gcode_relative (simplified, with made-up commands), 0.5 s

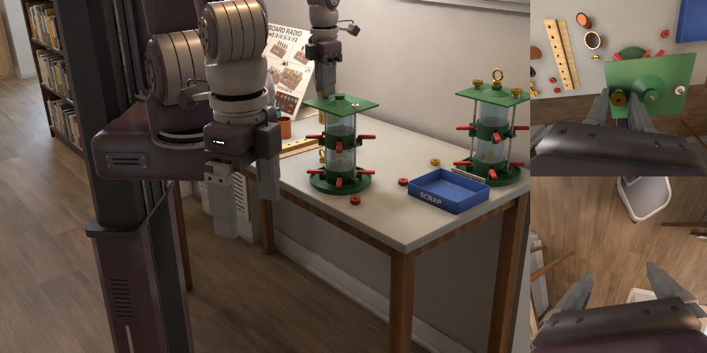R 190 -394 331, 0 0 -100, 34 94 0, 94. L 222 410 244, 0 0 -100, 49 -87 0, 35. Base. Camera 345 -1055 686, -18 89 -42, 98 17 -6

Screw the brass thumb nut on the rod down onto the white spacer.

T2 G91 G1 X0.4 Y0.3 Z-0.1 A-0.1 B0.0 C5.4 S13.0
